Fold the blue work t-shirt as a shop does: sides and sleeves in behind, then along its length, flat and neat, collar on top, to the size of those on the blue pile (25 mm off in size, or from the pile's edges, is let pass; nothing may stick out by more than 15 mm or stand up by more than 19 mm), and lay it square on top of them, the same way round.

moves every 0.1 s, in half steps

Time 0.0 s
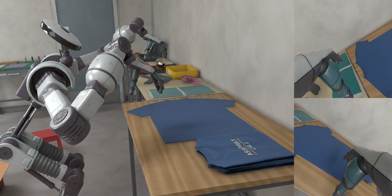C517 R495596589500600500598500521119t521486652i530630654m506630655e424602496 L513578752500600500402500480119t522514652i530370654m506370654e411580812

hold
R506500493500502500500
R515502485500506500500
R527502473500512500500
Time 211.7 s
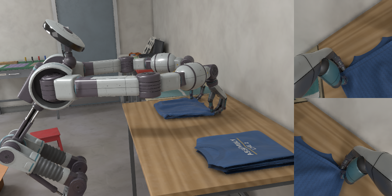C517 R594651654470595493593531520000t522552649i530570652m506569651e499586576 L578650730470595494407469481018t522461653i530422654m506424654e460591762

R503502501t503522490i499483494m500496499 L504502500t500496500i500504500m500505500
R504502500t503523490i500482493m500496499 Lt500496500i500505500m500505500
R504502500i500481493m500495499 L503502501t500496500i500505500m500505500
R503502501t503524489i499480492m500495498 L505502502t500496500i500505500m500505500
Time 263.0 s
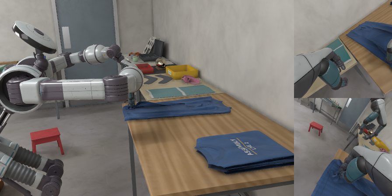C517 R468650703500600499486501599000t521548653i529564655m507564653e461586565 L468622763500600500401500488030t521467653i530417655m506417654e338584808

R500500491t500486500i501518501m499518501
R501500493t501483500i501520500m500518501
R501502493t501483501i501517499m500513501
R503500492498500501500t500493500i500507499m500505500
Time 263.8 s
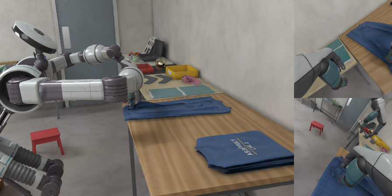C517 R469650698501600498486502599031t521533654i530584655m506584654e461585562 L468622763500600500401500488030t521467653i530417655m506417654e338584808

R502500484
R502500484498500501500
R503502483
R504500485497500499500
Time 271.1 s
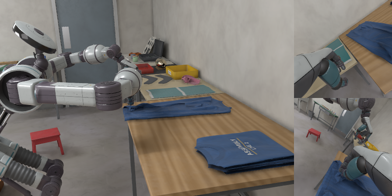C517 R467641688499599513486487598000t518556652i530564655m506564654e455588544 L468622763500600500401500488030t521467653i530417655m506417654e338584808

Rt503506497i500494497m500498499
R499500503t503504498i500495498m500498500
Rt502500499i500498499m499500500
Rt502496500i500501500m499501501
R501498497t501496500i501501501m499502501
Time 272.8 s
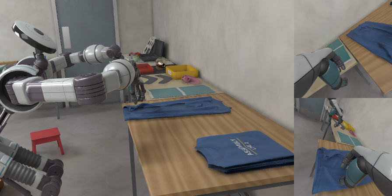C517 R482628656501600505545495589032t520532653i530583655m506584655e442573519 L468622763500600500401500488030t521467653i530417655m506417654e338584808

R527492447498534501500e475486467
R525494447498534501500e475486469
R526492449498534501500e480490474
R526494451498534501500e481494478
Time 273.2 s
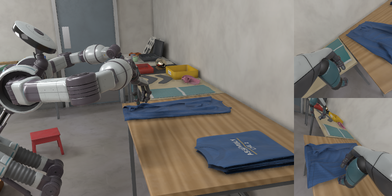C517 R487626644502600504566496575031t521532653i530583655m506583654e437571512 L468622763500600500401500488030t521467653i530417655m506417654e338584808

R529494452498534501500
R527496453498534501500
R526496456496534502500
R524496456496534502500
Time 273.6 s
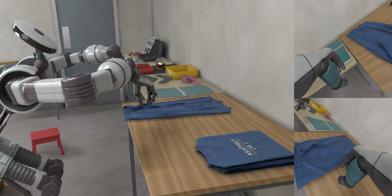C517 R493625634501600503583498555031t521532653i530583655m506583654e433570508 L468622763500600500401500488030t521467653i530417655m506417654e338584808

R526496460498534501500e492492492
R525498463498534501500e497492497
R526498464496534502500e498490501
R525498467496532502500e502492504 Le500500500
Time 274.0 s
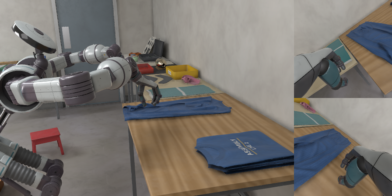C517 R499625626501600501595499532031t521532653i530583655m506583654e432569507 L468622763500600500401500488030t521467653i530417655m506417654e338584808

R522502471496530502500e505498507
R523494477497528499500e506492508
R513504481498522501500e506496508
R510500489498516501500e505496507
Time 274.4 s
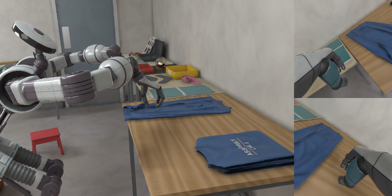C517 R503625621500600501599500514031t521532653i530583655m506583654e433568508 L468622763500600500401500488030t521467653i530417655m506417654e338584808

Re503498503 L500500500
Le500502500
Re499500498
R499504498500500500500
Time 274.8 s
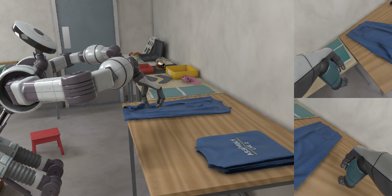C517 R503625621500600500599500512031t521532653i530583655m506583654e434569509 L468622763500600500401500488030t521467653i530417655m506417654e338584808

hold
L499500498
R500500500 L500502491
L498502481499500498500
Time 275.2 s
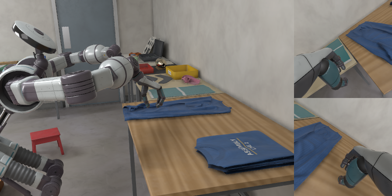C517 R503624621500600500599500512031t521532653i530583655m506583654e433568509 L468622762500600500401500488030t521467653i530417655m506417654e338584808

L497504469
L496504460500500496500
L496506451502500495500
L494506448500500496500
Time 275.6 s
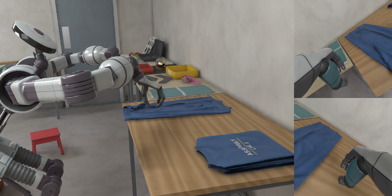C517 R503624621500600500599500512031t521532653i530583655m506583654e433568509 L467623753504600501401504488030t521467653i530417655m506417654e340585808

L496508447500500496500
L496510447500500496500
L496510447500500496500
L496510447499500494500
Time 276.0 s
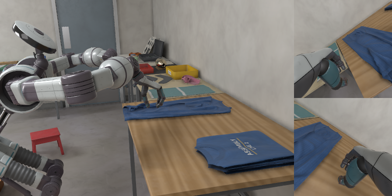C517 R503625621500600500599500512031t521532653i530583655m506583654e433568509 L467625741507600501401507488030t521467653i530417655m506417654e344586807

L496510447499500494500
L496512447500500496500e523498497
L497514449500500496500
L497514449502502495500
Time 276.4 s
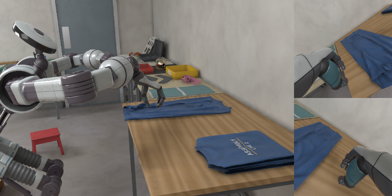C517 R503625621500600500599500512031t521532653i530583655m506583654e433568509 L466628730512599501401512488030t521467653i530417655m506417654e349586806

L497514449502500495500
L496514447500500496500
L497514444499500494500
L496514443500500491500
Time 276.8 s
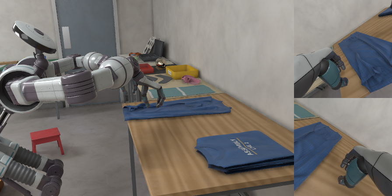C517 R503624621500600500599500512031t521532653i530583655m506583654e433568509 L466631718516599502402516488030t521467653i530417655m506417654e356588804

L497516438500500491500e544506485
L497518438500498491500
L497518440501498493500
L496522443501500493500
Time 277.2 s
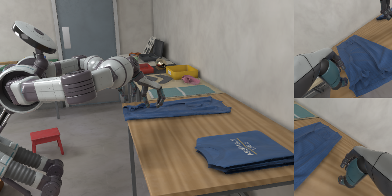C517 R503624621500600500599500512031t521532653i530583655m506583654e433568509 L466634705522597503403522487030t521467653i530417655m506417654e366590801

L497524449500500491500
L497526460500500491500
L499528472501500493500
L498534481501500493500
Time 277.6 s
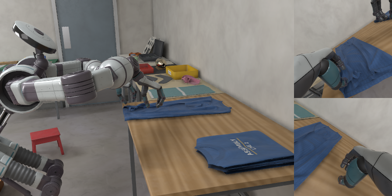C517 R503624621500600500599500512031t521532653i530583655m506583654e433568509 L465640697528596504405528487030t521467653i530417655m506417654e374595797

L500538491e507518495
L500540496500500496500e503516497
L500536500
L500528500
